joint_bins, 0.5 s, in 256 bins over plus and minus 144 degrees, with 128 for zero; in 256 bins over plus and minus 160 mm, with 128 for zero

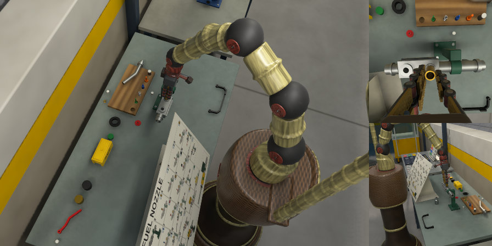R joints 32 23 33 93 5 27 -32, 522 -292 245, 8 -1 -100, -8 -100 0, 20. Torso joints 424. Base. Camera 374 526 1556, 2 -46 -89, -97 -23 9

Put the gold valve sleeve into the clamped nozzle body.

128 128 129 128 130 126 125 33 128 128 128 128
